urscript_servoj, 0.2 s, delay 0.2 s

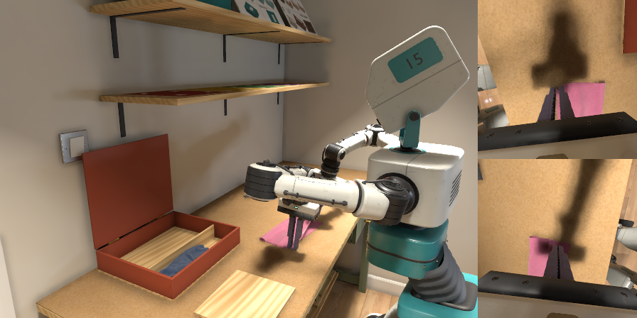R joints 101 39 -98 124 85 -78 -6, 401 -100 44, 20 9 -97, -98 -2 -21, 2. L joints 104 41 -107 127 88 -78 5, 363 143 14, 10 1 -100, 98 16 10, 10. Torso joints 255. Base. Camera -179 1092 596, 62 -75 -25, -77 -63 -1
servoj([1.7612, 0.6738, -1.7144, 2.1625, 1.4831, -1.3601, -0.1009]) # right
rq_move(251) # right
servoj([1.8114, 0.7135, -1.8589, 2.2214, 1.5412, -1.3646, 0.0888]) # left
rq_move(235) # left
set_torso([0.255])
set_base([0.000, 0.000, 0.0000])

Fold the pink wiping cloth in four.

servoj([1.7612, 0.6728, -1.7143, 2.1607, 1.4842, -1.3607, -0.1018]) # right
rq_move(248) # right
servoj([1.8075, 0.7064, -1.8621, 2.2102, 1.5376, -1.3670, 0.0883]) # left
rq_move(246) # left
set_base([0.000, 0.000, 0.0004])
